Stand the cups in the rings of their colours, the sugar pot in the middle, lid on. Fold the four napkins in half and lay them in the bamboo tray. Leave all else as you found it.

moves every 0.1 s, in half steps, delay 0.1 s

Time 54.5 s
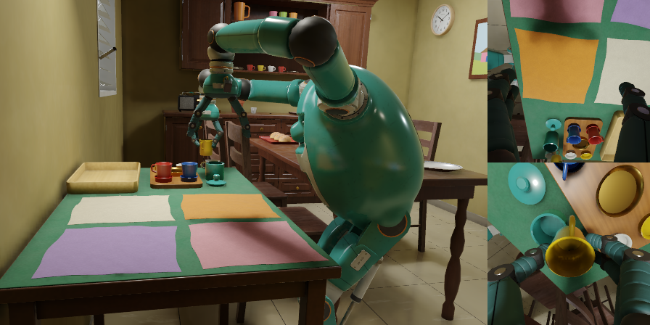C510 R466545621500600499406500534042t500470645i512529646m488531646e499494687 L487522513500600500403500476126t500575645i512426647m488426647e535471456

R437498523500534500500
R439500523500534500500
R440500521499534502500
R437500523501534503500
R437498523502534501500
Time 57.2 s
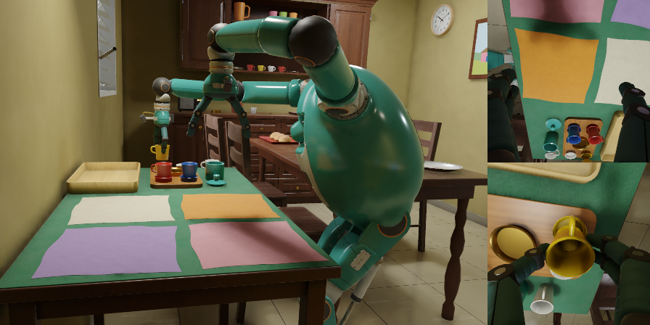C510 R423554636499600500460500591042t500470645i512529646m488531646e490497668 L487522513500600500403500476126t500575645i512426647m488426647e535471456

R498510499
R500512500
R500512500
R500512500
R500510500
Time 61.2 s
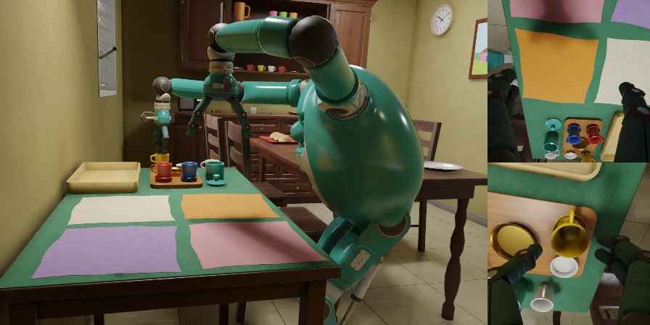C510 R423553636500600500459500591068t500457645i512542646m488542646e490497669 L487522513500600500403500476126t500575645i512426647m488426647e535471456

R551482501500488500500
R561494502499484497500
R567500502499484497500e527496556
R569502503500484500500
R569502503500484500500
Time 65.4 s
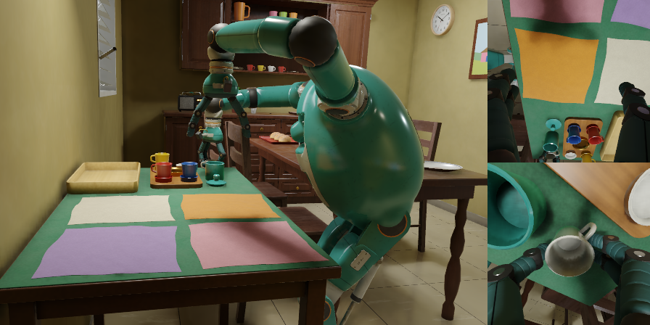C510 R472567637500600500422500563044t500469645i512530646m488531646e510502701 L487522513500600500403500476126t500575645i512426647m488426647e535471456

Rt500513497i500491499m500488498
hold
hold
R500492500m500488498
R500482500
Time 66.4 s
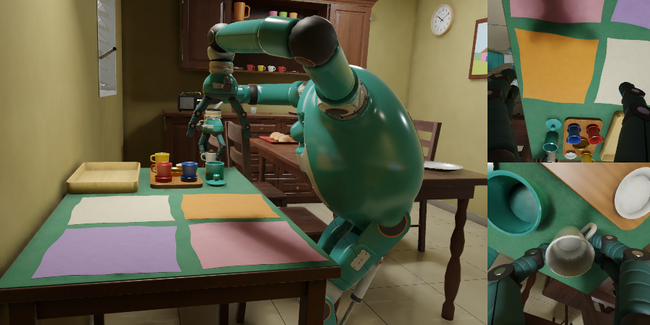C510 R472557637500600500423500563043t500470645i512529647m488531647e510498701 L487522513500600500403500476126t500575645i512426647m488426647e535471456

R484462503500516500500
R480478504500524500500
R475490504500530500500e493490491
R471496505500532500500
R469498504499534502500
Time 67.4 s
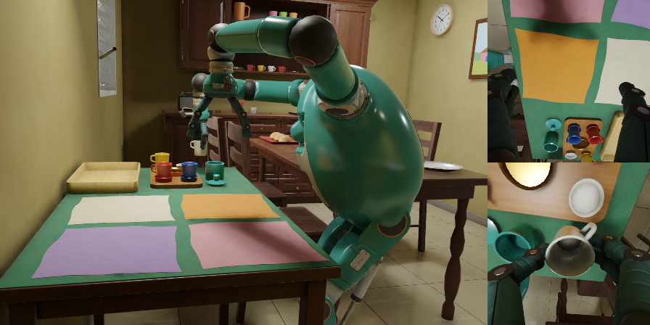C510 R459548639500600500463500593043t500470645i512529647m488531647e506494697 L487522513500600500403500476126t500575645i512426647m488426647e535471456

R469500504499534502500
R469500504500534500500
R471500505500534500500
R471500505500534500500
R471500505500532500500
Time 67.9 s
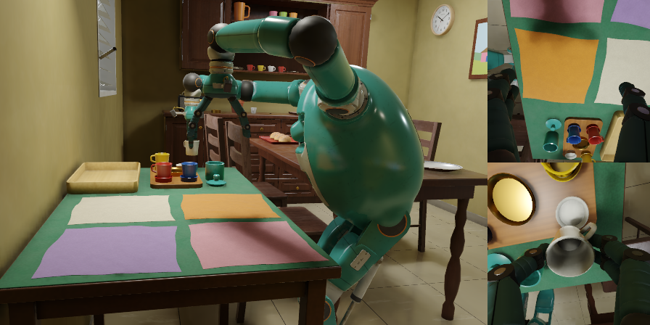C510 R450548640500600500495500600043t500470645i512529647m488531647e503495693 L487522513500600500403500476126t500575645i512426647m488426647e535471456

R475504504501528503500e491496488
R480510502501522503500e493498491
R489510500500514500500
R494508500500506500500
R497504501
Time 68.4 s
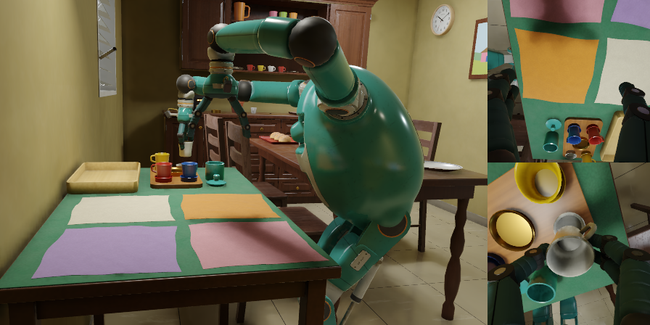C510 R445550641500600500518500598043t500470645i512529647m488531647e500496690 L487522513500600500403500476126t500575645i512426647m488426647e535471456

hold
hold
hold
R500502500
R500504500
R500508500
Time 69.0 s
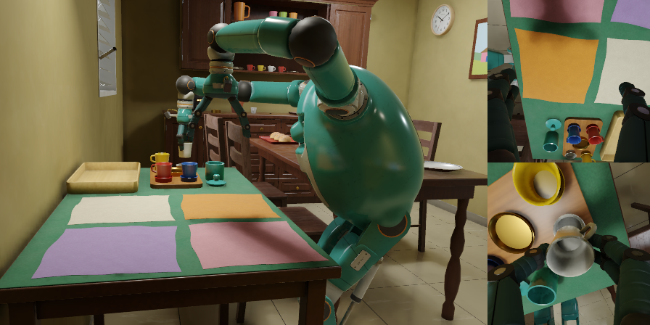C510 R444551641500600500519500598043t500470645i512529647m488531647e500496690 L487522513500600500403500476126t500575645i512426647m488426647e535471456

R497510501
R497510501
R498510499498502499500
R500512500
R500512500
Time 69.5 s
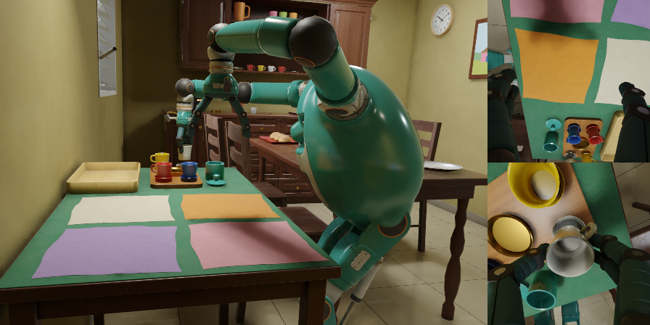C510 R444554641500600499520501598043t500470645i512529647m488531647e500497690 L487522513500600500403500476126t500575645i512426647m488426647e535471456

R498510499
R498510499
R500510500
R500510500
R500512500
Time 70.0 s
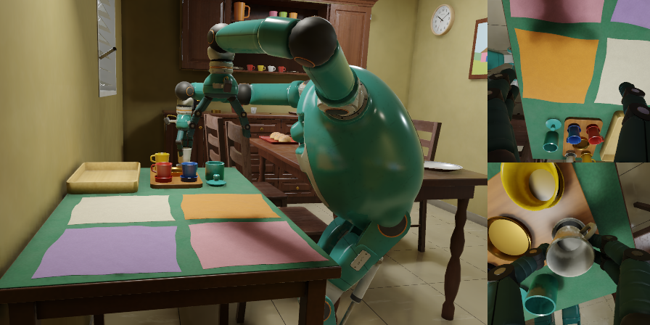C510 R444557641500600499520501598043t500470645i512529647m488531647e500499690 L487522513500600500403500476126t500575645i512426647m488426647e535471456

R500512500
R500510500
R500510500
R500510500
R500510500
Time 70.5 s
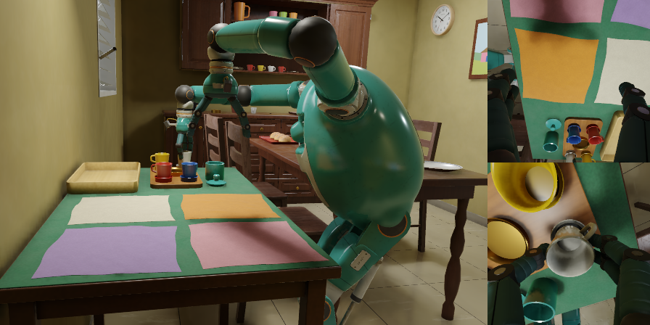C510 R444560641500600499520501598043t500470645i512529647m488531647e500500690 L487522513500600500403500476126t500575645i512426647m488426647e535471456

R500512500
R500512500
R500510500
R500500500
hold
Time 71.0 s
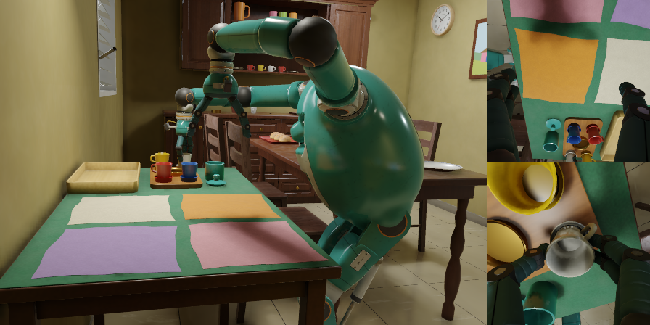C510 R443562641500600499520501598042t500470645i512529646m488531647e500502690 L487522513500600500403500476126t500575645i512426647m488426647e535471456

hold
hold
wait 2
Rt500510498i500493498m500490498
Rt500504499i500497499m500496499
R502500501t500499500i500501500m500501500
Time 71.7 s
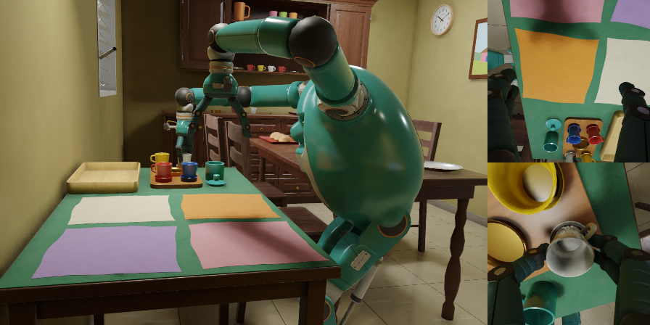C510 R443562641500600499520501598043t500470645i512528646m488531647e500502690 L487522513500600500403500476126t500575645i512426647m488426647e535471456

Rt500498500i500502500m500502500
R500500500t500498500i500503500m500503500
Rt500497500i500504500m500504500
Rt500490500i500511500m500510500
Rt500490500i500511500m500508500
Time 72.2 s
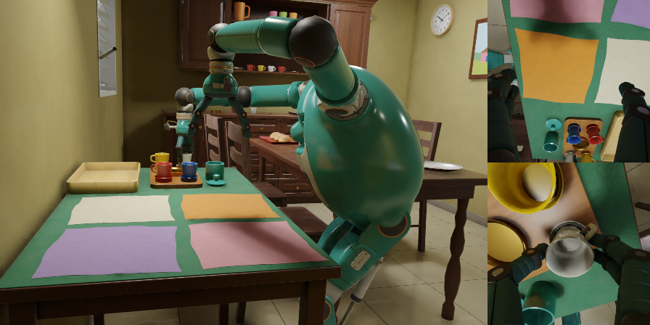C510 R444562641500600499520501598051t500466645i512533646m488535647e500502690 L487522513500600500403500476126t500575645i512426647m488426647e535471456

Ri500508500
hold
hold
hold
R500492500
R500482500
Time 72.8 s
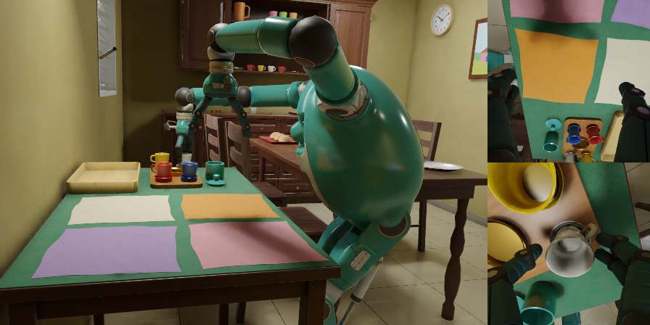C510 R444562641500600499520501598068t500457645i512542646m488542647e500502690 L487522513500600500403500476126t500575645i512426647m488426647e535471456

R500466500503498499500
R501454498
R506450494500494500500
R514456490500488500500t500496500i500504500m500504500
R520470484500480500500t500490500i500510500m500511500
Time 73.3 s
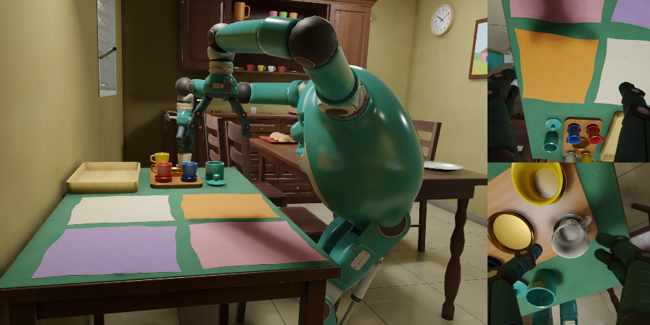C510 R445552641500600500516500599068t500457645i512542646m488542647e500498689 L487522513500600500403500476126t500575645i512426647m488426647e535471456

R529484478500474500500m500510500
R535494474501472498500
R537498473501470498500
R538500471500468500500
R538502471500466500500
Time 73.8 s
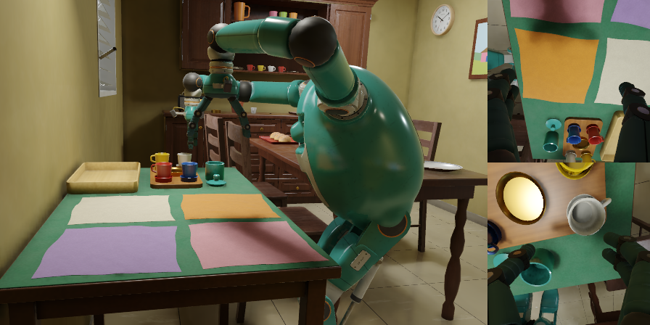C510 R453548634500600501490499600087t500447645i512551647m488552647e501496690 L487522513500600500403500476126t500575645i512426647m488426647e535471456

R538502471501466498500
R538500471501468498500e500494500
R538500471498468499500
R537500473498468499500
R537500473500468500500
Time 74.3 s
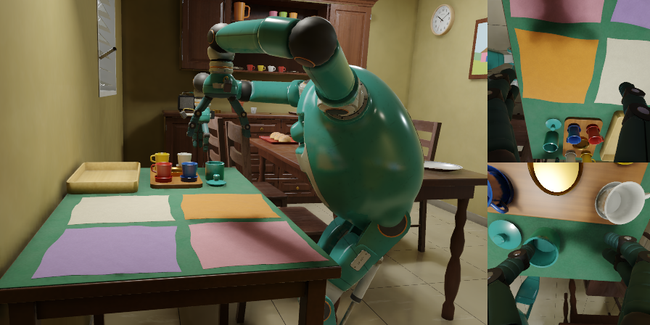C510 R464548626500600500460500592087t500447645i512552647m488552647e501495690 L487522513500600500403500476126t500575645i512426647m488426647e535471456

R537500473501468498500
R537502473501468498500
R535506472500470500500
R527512478500476500500
R520516486500484500500
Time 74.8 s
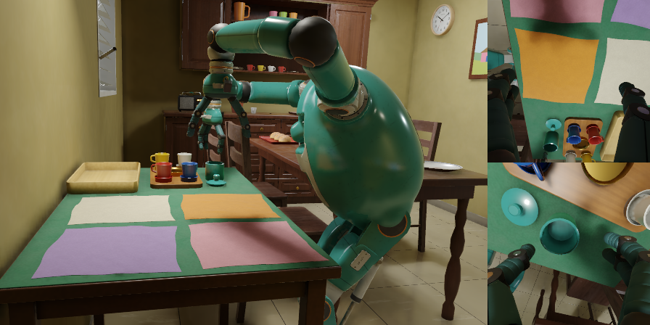C510 R474549619500600501435499576087t500447645i512552647m488552647e499496688 L487522513500600500403500476126t500575645i512426647m488426647e535471456

R512516491498490499500
R506514496
R503510499
hold
hold
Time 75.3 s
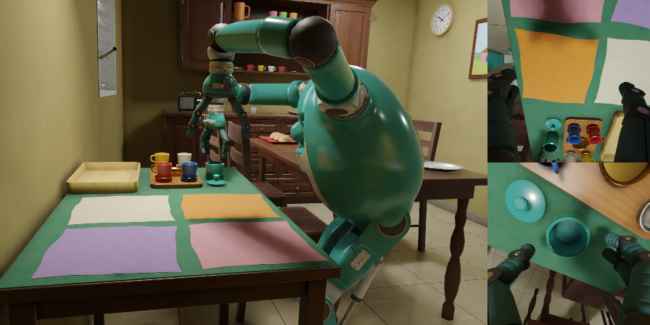C510 R476553617500600500431500572087t500447645i512552647m488552647e499499688 L487522514500600500403500476126t500575645i512426647m488426647e535471456

hold
R498502499
R498506499
R500514500
R500520500
R500526500
R500530500
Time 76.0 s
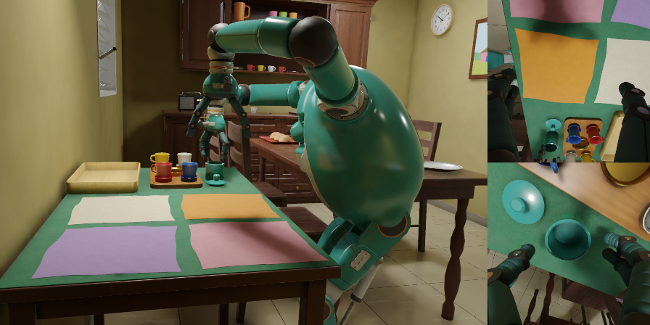C510 R476555617500600500431500572087t500447645i512552647m488552647e499500687 L487522513500600500403500476126t500575645i512426647m488426647e535471456

R500530500
R501530498
R501526498
R500522500
R500516500
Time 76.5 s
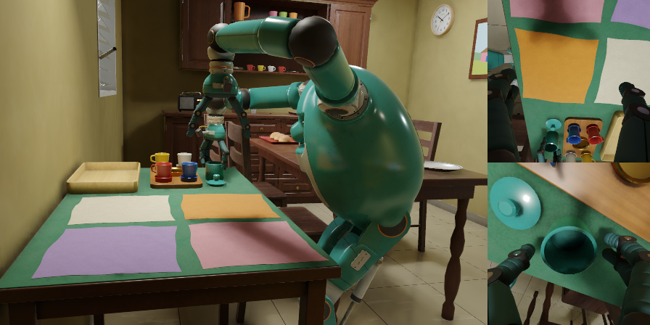C510 R476563617500600500431500572087t500447645i512552647m488552647e499505687 L487522513500600500403500476126t500575645i512426647m488426647e535471456

R500510500
R500504500
hold
Rt500508500i500496500m500496500
Rt500516500i500488500m500488500
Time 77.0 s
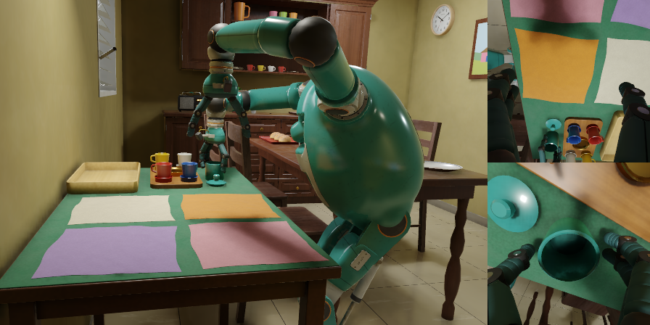C510 R476566617500600500431500572087t500447645i512552647m488552647e499506687 L487522513500600500403500476126t500575645i512426647m488426647e535471456

Rt500513500i500488500m500488500
Rt500506500i500488500m500488500
Rt500490500i500489500
Rt500497500i500497500m500497500
Rt500508499i500497499m500495499
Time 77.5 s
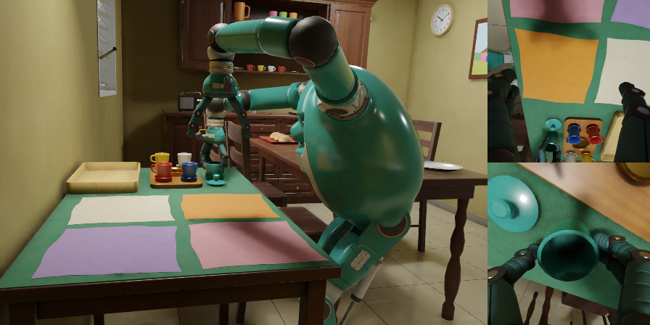C510 R476566617500600500431500572067t500454646i512537647m488539647e499506687 L487522514500600500403500476126t500575645i512426647m488426647e535471456

Rt500515499i500492499m500491499
Ri500491499m500490499
Rt500517498i500484498m500483498
Ri500484497
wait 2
R500494500
R500486500
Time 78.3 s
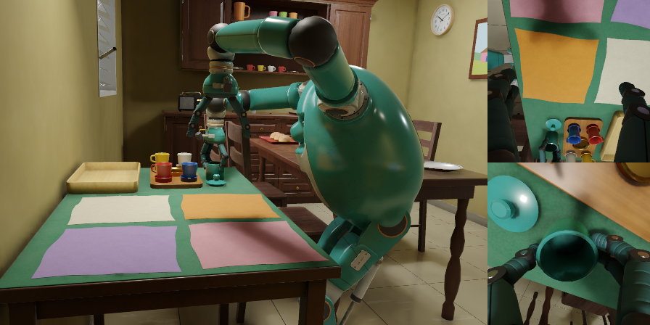C510 R476566617500600500431500572062t500457646i512535646m488537647e499506687 L487522513500600500403500476126t500575645i512426647m488426647e535471456

R501472498502500501500e496478499
R501460498
R500448500
R497444501
R490450499500494500500
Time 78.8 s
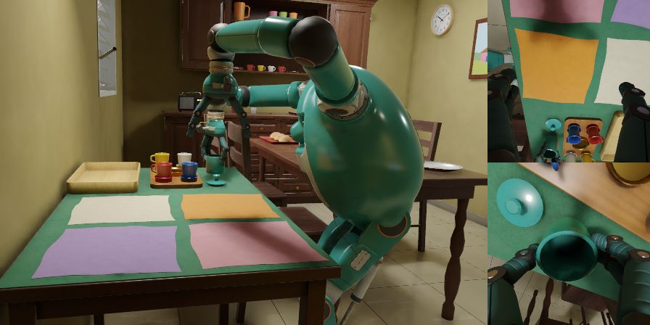C510 R476557616500600501431499572062t500457646i512535646m488537647e499501687 L487522513500600500403500476126t500575645i512426647m488426647e535471456

R482460498500488500500
R467474497500482500500
R455486495501476498500
R449494495501472498500
R444498495500470500500
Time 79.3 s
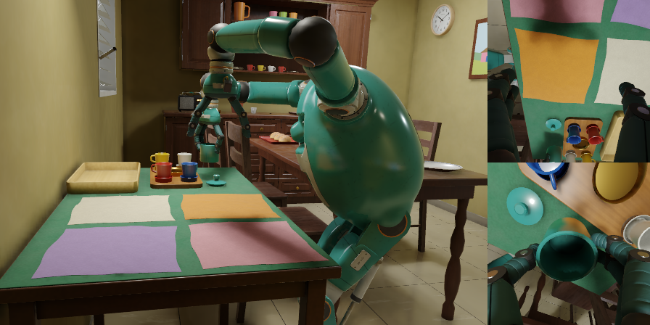C510 R469548616500600500422500562062t500457646i512535646m488537647e497497684 L487522513500600500403500476126t500575645i512426647m488426647e535471456

R443500495500468500500
R443498495500468500500
R443498495502468501500
R443500495502468501500
R444502495500468500500
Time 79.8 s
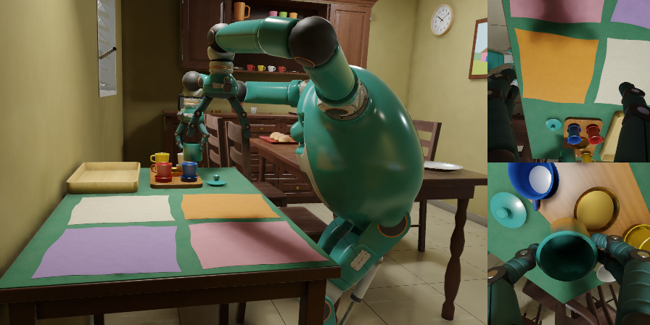C510 R453548614500600501407500537062t500457646i512535646m488537647e493497676 L487522514500600500403500476126t500575645i512426647m488426647e535471456

R446502496500470500500
R456506497500476500500
R467510497499482502500
R482510498499490502500
R492508499500496500500
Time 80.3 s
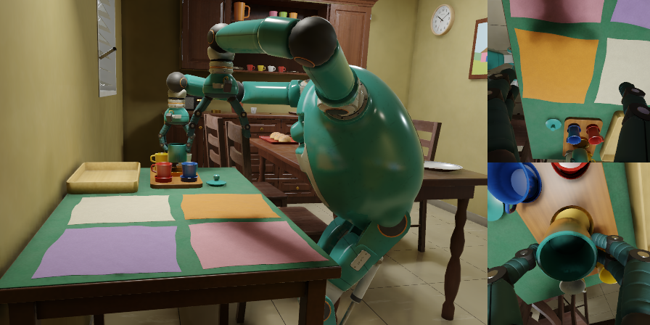C510 R440550613500600500401500513062t500457646i512535646m488537647e490497668 L487522513500600500403500476126t500575645i512426647m488426647e535471456

R498506499500498500500
hold
hold
hold
R500502500
R500504500
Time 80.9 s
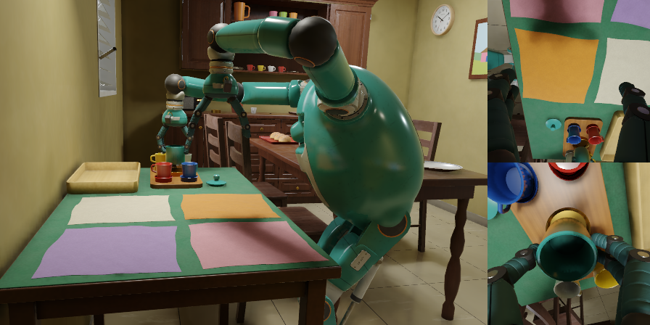C510 R439551613500600500401500511062t500457646i512535646m488537647e490498667 L487522513500600500403500476126t500575645i512426647m488426647e535471456

R500508500
R500510500e501498503
R500510500
R500508500
R501510498
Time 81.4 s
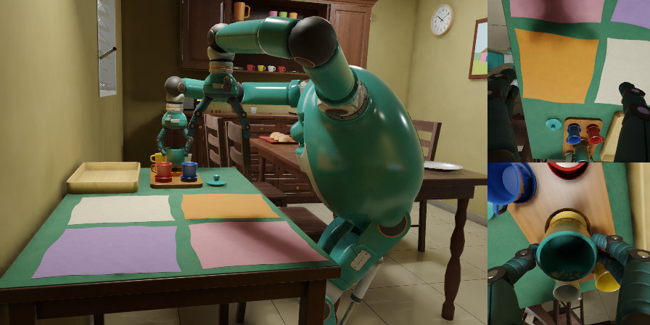C510 R439553613500600500401500511062t500457646i512535646m488537647e490498667 L487522513500600500403500476126t500575645i512426647m488426647e535471456

R501512498
R500512500
R499510502
R500508500
R500510500
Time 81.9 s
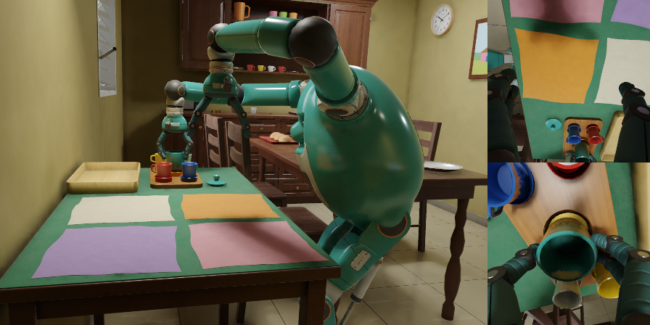C510 R439557613500600500401500511062t500457646i512535646m488537647e490500667 L487522513500600500403500476126t500575645i512426647m488426647e535471456

R500510500
R500510500
R500512500
R500512500
R500510500
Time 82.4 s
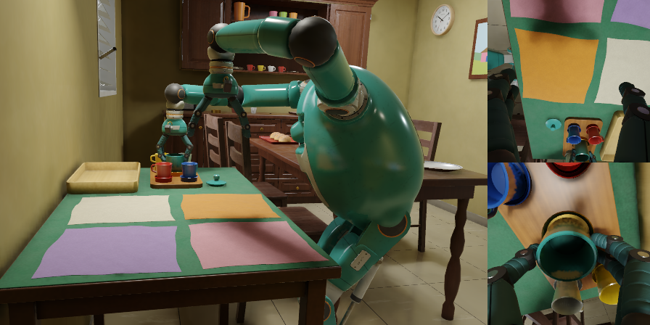C510 R439560613500600500401500511062t500457646i512535646m488537647e490502667 L487522513500600500403500476126t500575645i512426647m488426647e535471456

R500510500
R500510500i500487498m500485497
R500498500
hold
hold
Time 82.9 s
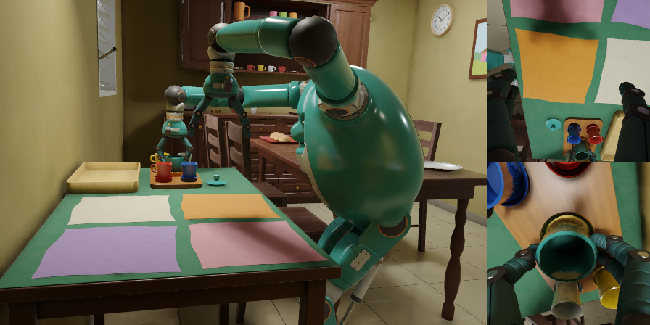C510 R439561613500600500401500511062t500457646i512535646m488537647e490502667 L487522513500600500403500476126t500575645i512426647m488426647e535471456

hold
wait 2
R500500500497500501500
R500502500t500514498i500490498m500489498
Rt500505500i500497500m500496500
Rt500499500i500501500m500501500
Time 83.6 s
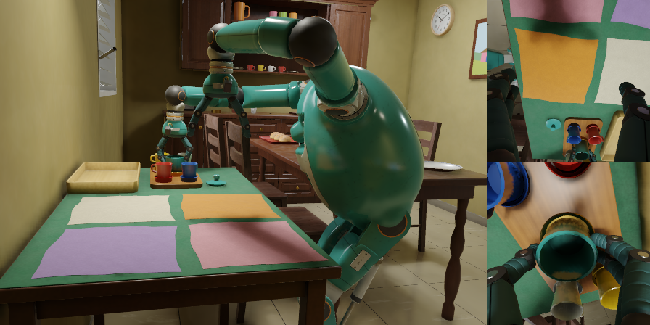C510 R439561613499600499401499511062t500457645i512535646m488537647e490503668 L487522513500600500403500476126t500575645i512426647m488426647e535471456

Rt500498500i500502500m500502500
Rt500497500i500503500m500503500
Rt500496500i500504500m500504500
Rt500494500i500510500m500508500
Rt500497500
Rt500501500
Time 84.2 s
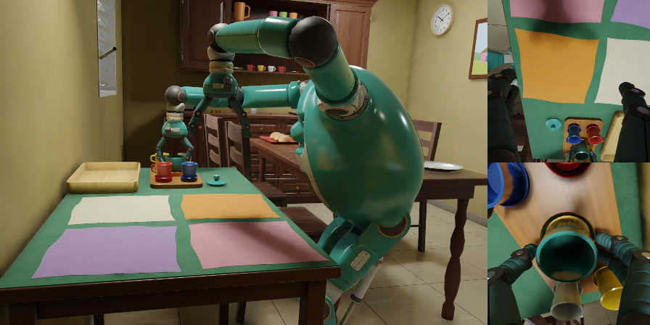C510 R439561613500600499401500511076t500450646i512543647m488544647e490503668 L487522513500600500403500476126t500575645i512426647m488426647e535471456

Rt500502500
Rt500501500
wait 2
R500492500
R500482500
R500464500
R503452499501500498500
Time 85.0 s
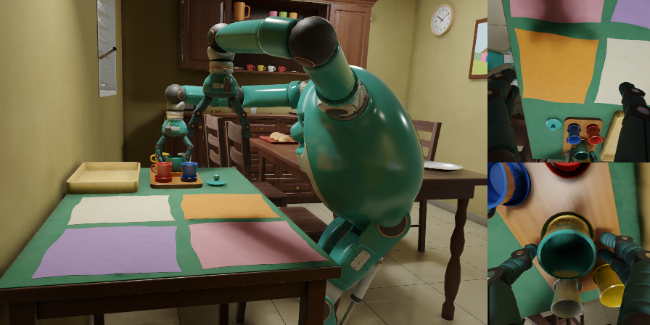C510 R439559613499600499401500511079t500451646i512547646m488547647e490502668 L487522513500600500403500476126t500575645i512426647m488426647e535471456

R508448496501504498500
R513454494502510501500t500504500i500496500m500496500
R523466489502516501500t500512500i500488500m500488500
R531480485500524500500i500488500m500488500
R538492483500528500500t500510500i500488500m500488500
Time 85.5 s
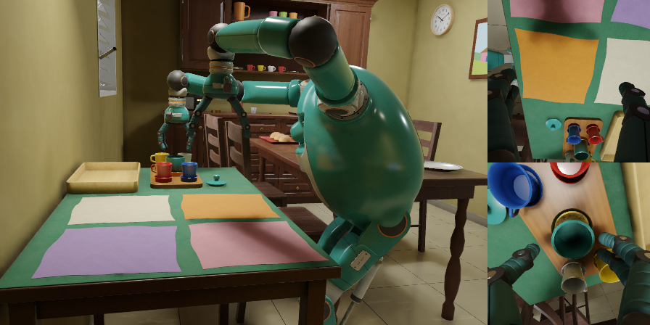C510 R442547612500600500402500518070t500456646i512543646m488543647e490496668 L487522513500600500403500476126t500575645i512426647m488426647e535471456

R543498481500532500500t500503500i500498500m500498500e503496510
R543502479500534500500t500505499i500496499m500496499
R543502479500534500500t500503500i500497500m500496500
R543502479498532499500t500505500i500495500m500495500
R543502481498532499500t500504500
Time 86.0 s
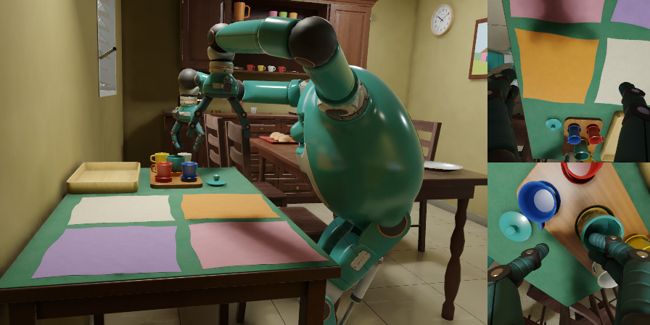C510 R454546606500600501411499546049t500466645i512533646m488532646e491496670 L487522513500600500403500476126t500575645i512426647m488426647e535471456

R543502481500534500500t500506499i500496500m500496500
R543502479500534500500t500502500i500498500m500499500
R543502479500534500500t500505499i500496499m500496499
R545502480500534500500t500499500i500500501m500501500
R545500480498532499500m500501500
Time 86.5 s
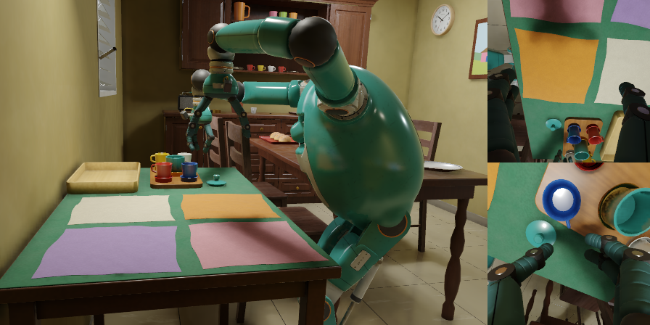C510 R466547601500600500430500571038t500472645i512528646m488528646e491497670 L487522513500600500403500476126t500575645i512426647m488426647e535471456

R543502479498532499500i500502501e498496493
R541504480500532500500t500499501
R538508482500530500500
R532522486500526500500
R523534489500518500500
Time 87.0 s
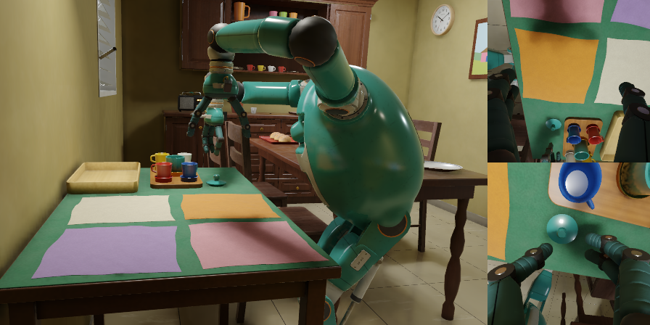C510 R477548596500600500454500589041t500471645i512529647m488528646e490498668 L487522513500600500403500476126t500575645i512426647m488426647e535471456

R513544494500510500500
R505546498
R502536501
R500524500
R500512500
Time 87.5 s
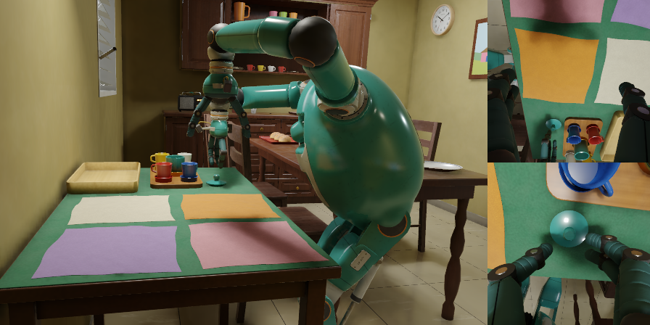C510 R481558594500600501462500593041t500471646i512529647m488528646e490504668 L487522513500600500403500476126t500575645i512426647m488426647e535471456

hold
hold
R500502500
R498504499
R498510499
R498514499
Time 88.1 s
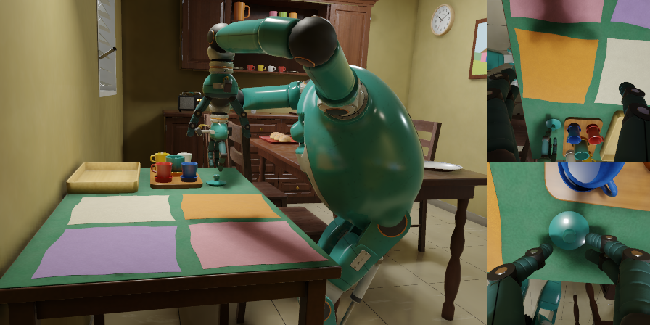C510 R481560594500600501462500593041t500471646i512529647m488528646e490505668 L487522513500600500403500476126t500575645i512426647m488426647e535471456

R498518499498502499500
R499520497
R498520499
R498520499
R498518499
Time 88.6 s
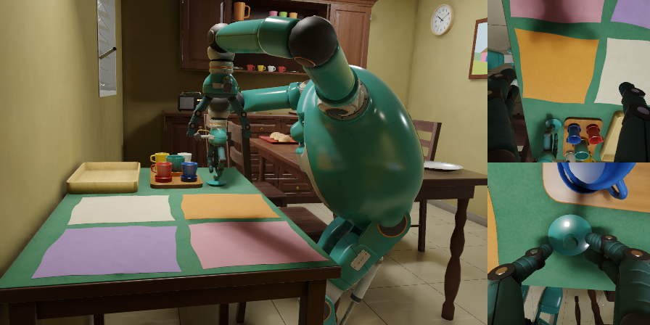C510 R480564594501600500463501593041t500471646i512529647m488528646e491508668 L487522514500600500403500476126t500575645i512426647m488426647e535471456

R498514499
R498510499
R498508499
R500504500
hold
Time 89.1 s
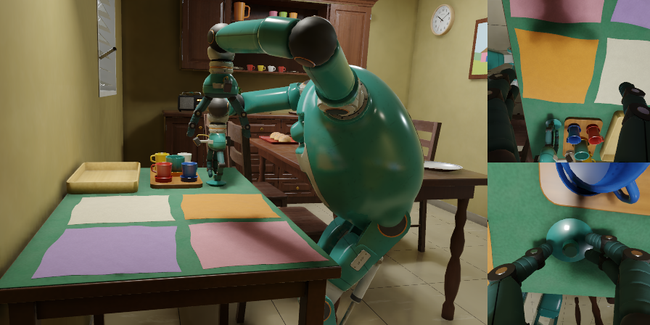C510 R480569594501600500463500593041t500471646i512529647m488528646e491510667 L487522513500600500403500476126t500575645i512426647m488426647e535471456

Rt500505500i500495500m500497501
Ri500494500m500496501
Rt500505500i500494500m500495500
Rt500505500i500494500m500494500
Rt500505500i500494500m500494500
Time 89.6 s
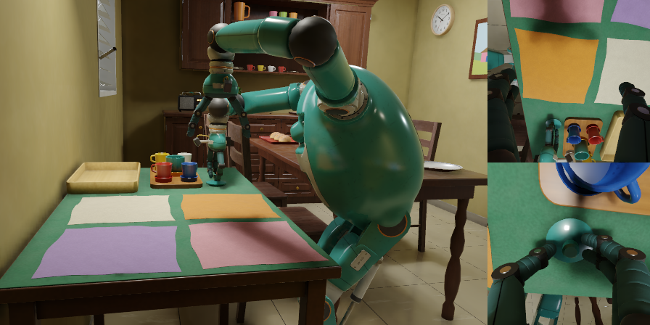C510 R480569594500600500463500593030t500476646i512523647m488524647e491510667 L487522513500600500403500476126t500575645i512426647m488426647e535471456

Rt500505500i500494500m500494500
Rt500505500i500494500m500494500
Rt500505500i500494500m500494500
Rt500505500i500494500m500494500
Rt500501500i500494500m500499500
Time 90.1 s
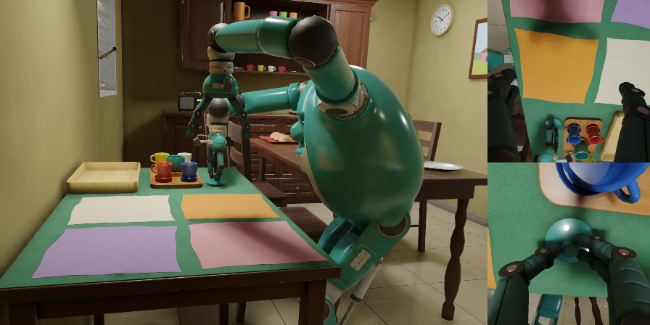C510 R480569594500600500463500593015t500483646i512514647m488517647e491510667 L487522513500600500403500476126t500575645i512426647m488426647e535471456

Rt500502499i500498499m500497499
Rt500506498i500496498m500494498
Rt500510496i500494497m500492497
hold
hold
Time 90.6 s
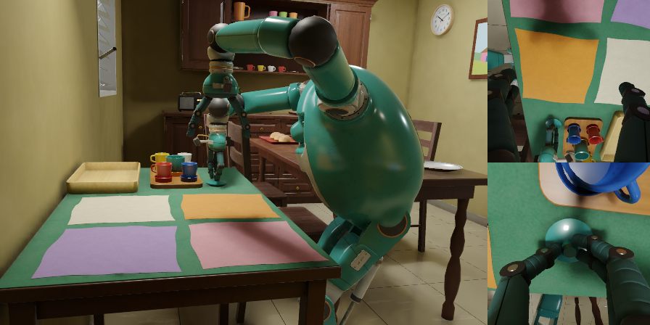C510 R480569594500600500463500593013t500484646i512512647m488515647e491510667 L487522513500600500403500476126t500575645i512426647m488426647e535471456

hold
Rm500492497
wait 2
R500494500
R500486500
R500474500499500502500
R500466500
